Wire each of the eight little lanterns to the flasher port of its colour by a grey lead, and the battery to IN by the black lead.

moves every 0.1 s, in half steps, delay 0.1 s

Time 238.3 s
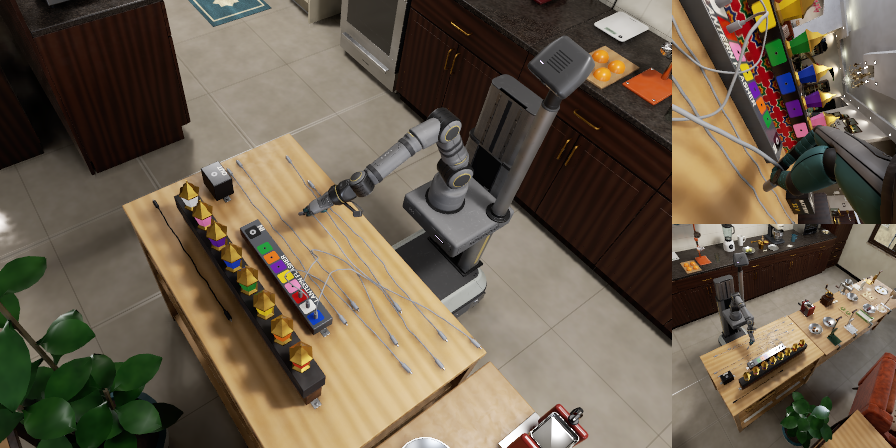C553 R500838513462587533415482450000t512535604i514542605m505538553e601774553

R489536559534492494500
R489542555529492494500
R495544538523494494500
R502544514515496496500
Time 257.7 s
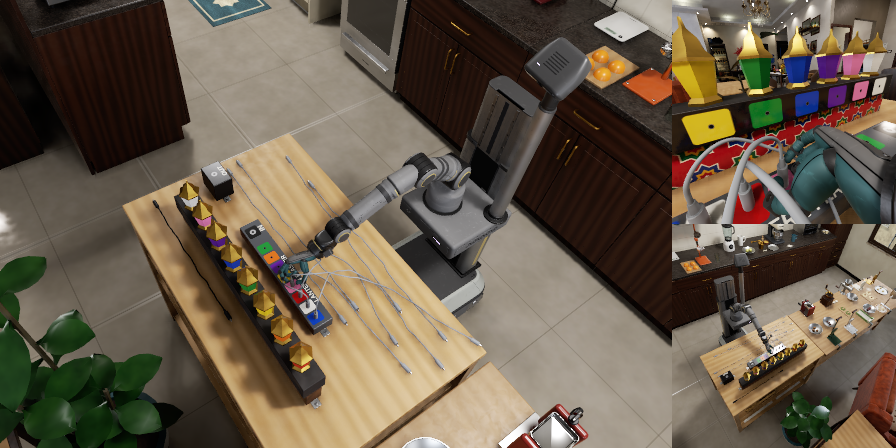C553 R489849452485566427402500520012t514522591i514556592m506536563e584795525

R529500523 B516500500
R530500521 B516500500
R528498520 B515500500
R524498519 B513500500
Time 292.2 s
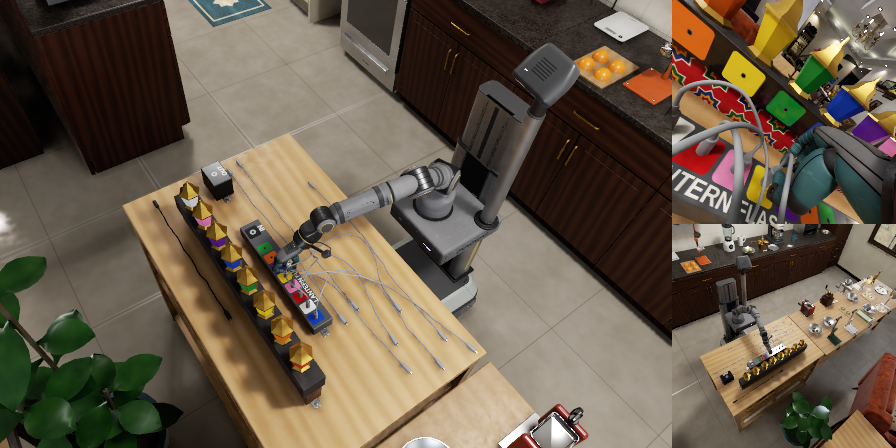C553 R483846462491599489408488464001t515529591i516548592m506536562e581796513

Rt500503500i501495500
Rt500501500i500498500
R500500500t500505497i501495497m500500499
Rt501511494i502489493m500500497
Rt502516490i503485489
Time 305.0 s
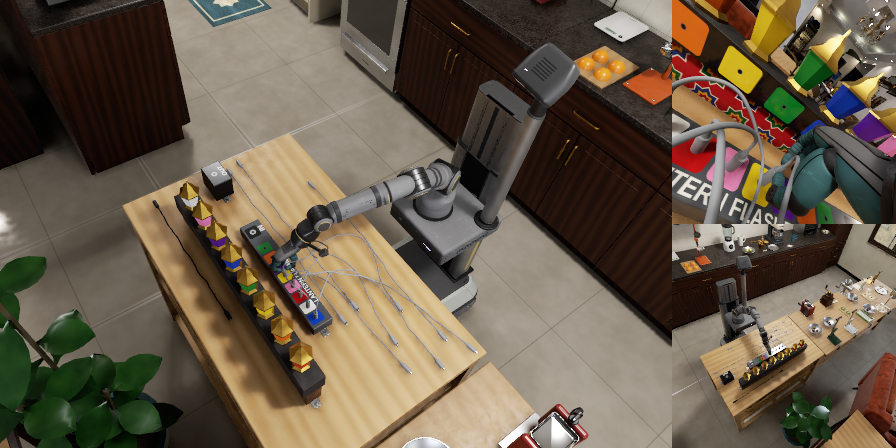C553 R482846463494599490407491464004t514528591i515551592m505537562e579797514

Ri501495500
Rt500503500i500495500
Rt500504499i500500499
Rt500501499
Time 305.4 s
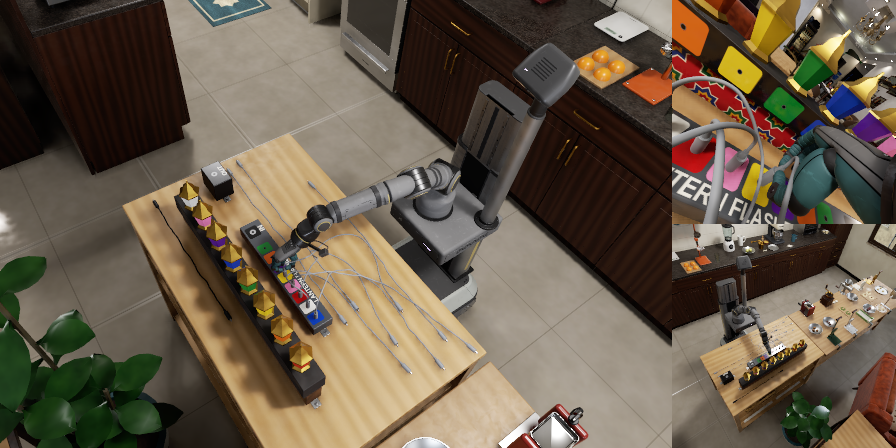C553 R482846463494599490407491464000t515529591i516547592m505537562e579797514

Rt501502498i501496498m500500499
Rt501504497i501492497m500500497
Rt501506497i501491496
Rm500500497
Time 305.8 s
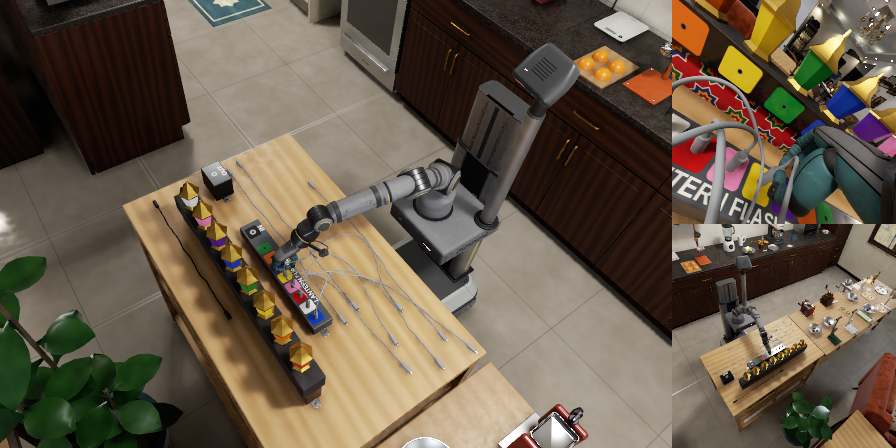C553 R482846463494599490407491464000t515529590i516545592m505537561e579797514

R499502502m500500497
R499504502
R499506502m500500497
R500508500
hold
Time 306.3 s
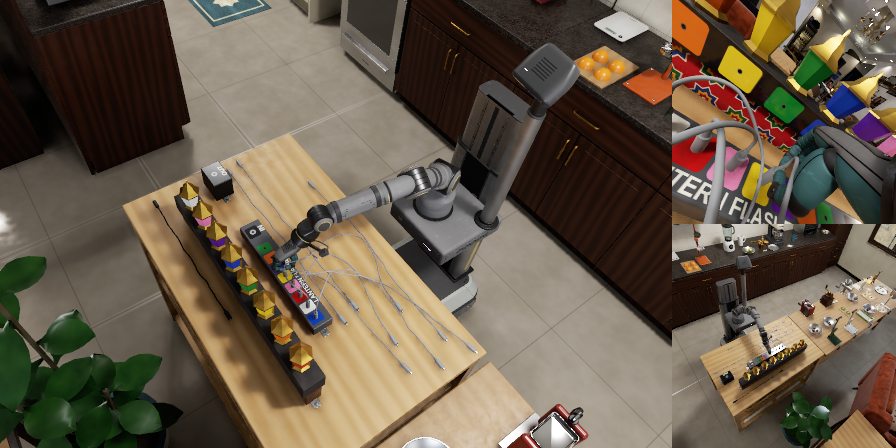C553 R482846463494599490407491464000t515529590i516545592m505537557e579797514

Rt501507497m500500498
hold
hold
R500508500t501510495i502490494m500501498
R500512500t501511495
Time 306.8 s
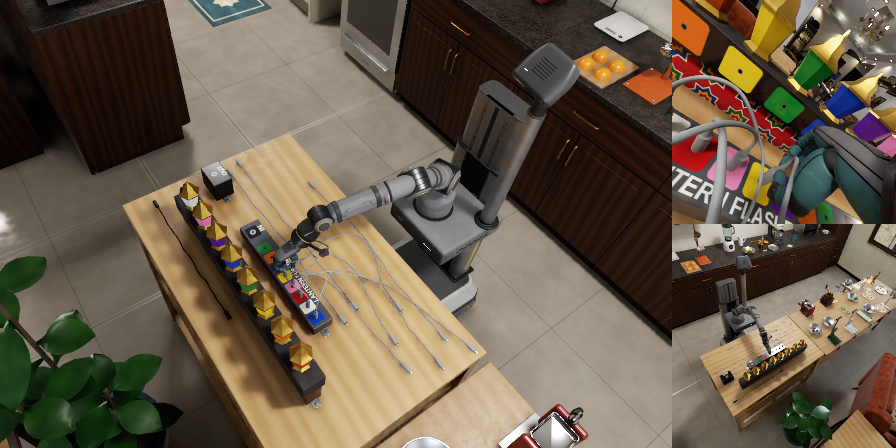C553 R482846463494599490407491464000t515529590i516545591m505537554e579797514

R501514498
R501518498i502489494
R501522498
R501524498
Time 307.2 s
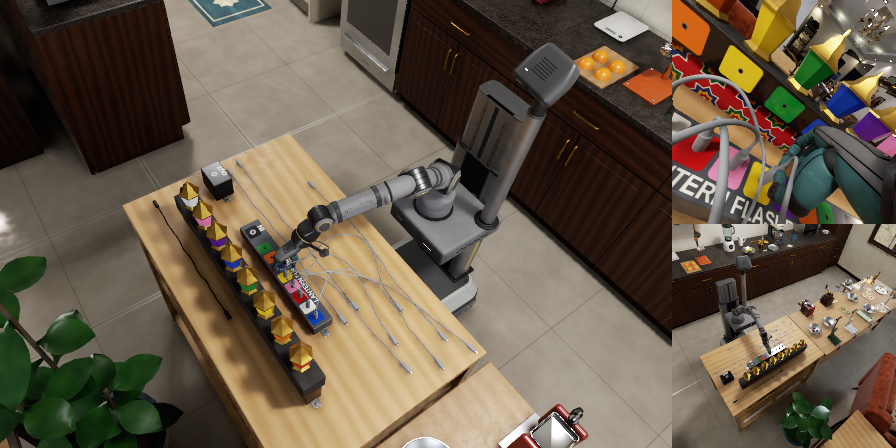C553 R483846463494599490407491464000t515530590i516545591m505538553e579797514

R501526498
R499526497
R500524500
R498526499
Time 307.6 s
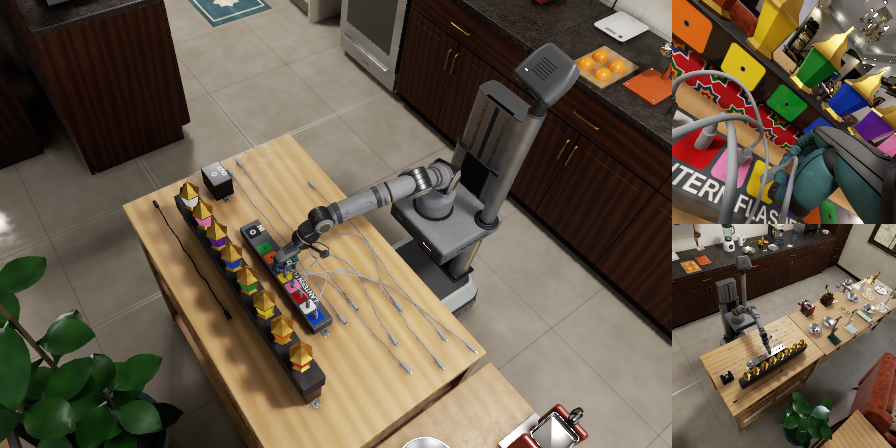C553 R483848463494599490407490464000t514530590i516545592m505538553e579797513

hold
R498526499
hold
hold
R498514499
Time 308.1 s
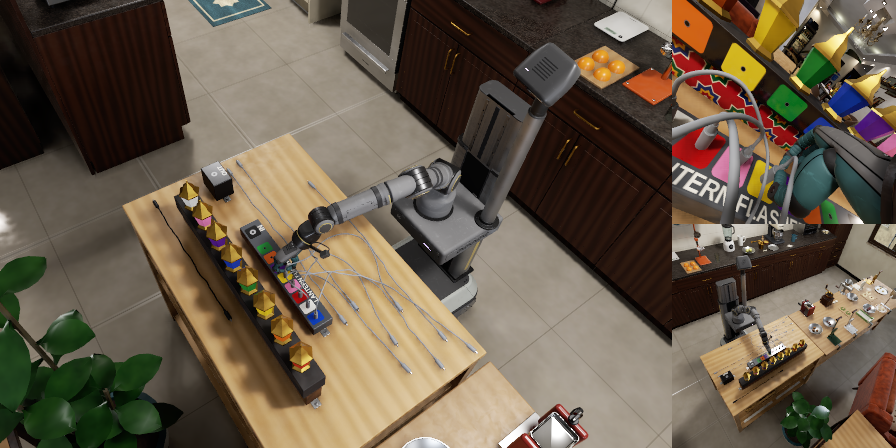C553 R483848463493599489407490464000t514529589i516545591m505538553e579797513

R498502499t501510496i502490495
R498500499t501506498i501495497m500500502
Rt500497501i499505500m500499504
Rt500492501i499512500m500498507
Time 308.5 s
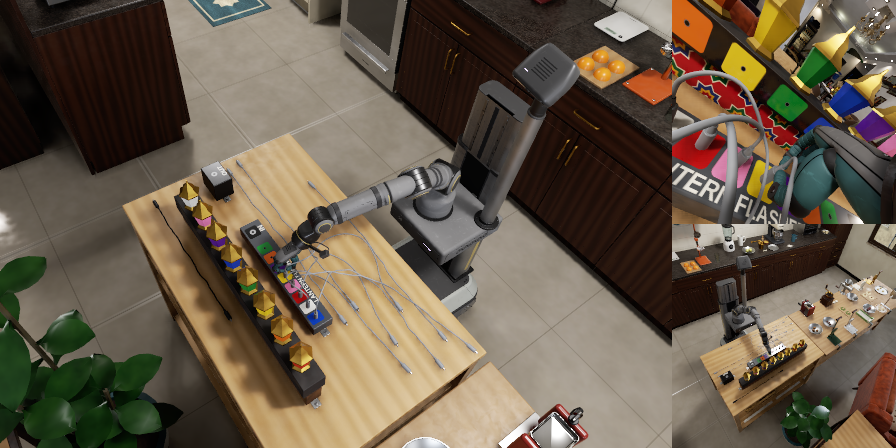C553 R483848463494599490407491464000t514529590i516545591m505538553e579797513

Rt500490502i498514501m500499507
Rt500490502i499510500m500500505
Rt500496500i500504500m500501503
Rt500500499
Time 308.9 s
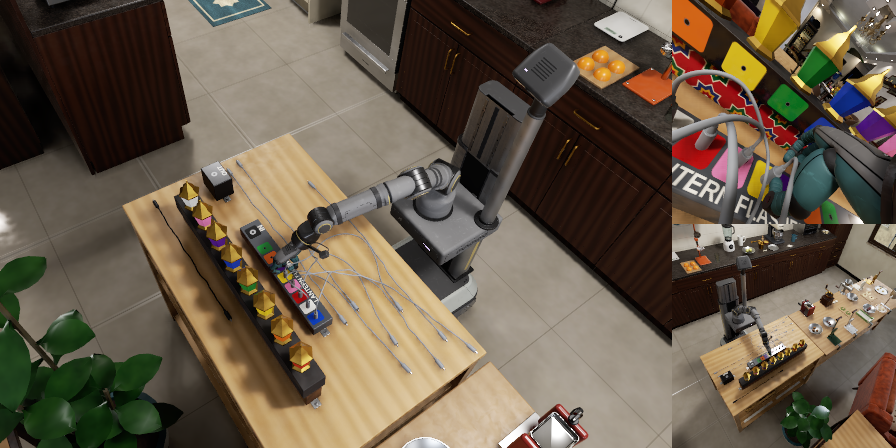C553 R483848462494599490407491464015t514520592i514558592m505536561e579797513

R500498504m500500501
R497490516
R494478530
R499458553e513466520
R507440572
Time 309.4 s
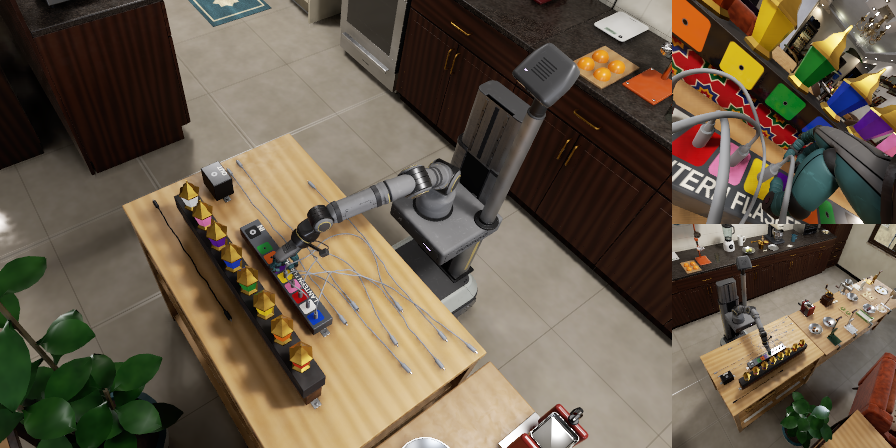C553 R482847464494599490407491464015t514521590i515559592m505537562e579796514

R521432593504498500500
R529438605512496503500
R534460617522494506500
R535484624530490508500
